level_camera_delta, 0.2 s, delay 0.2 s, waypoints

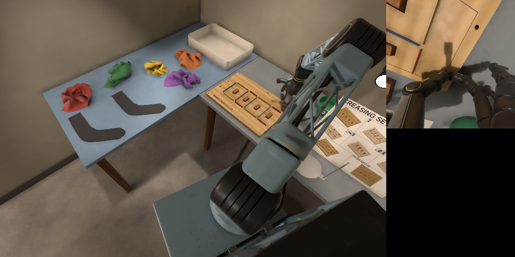R 578 881 799, 1 100 2, 42 -2 91, 7, tips 0 -17 174, 30 95 176, 0 13 178, -30 95 176. Base. Head -25 56. Camera 922, 0 83 56, 100 0 0

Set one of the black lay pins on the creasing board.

R500504500500499499502t500499500i500500500m500502500r500501500 B500500500
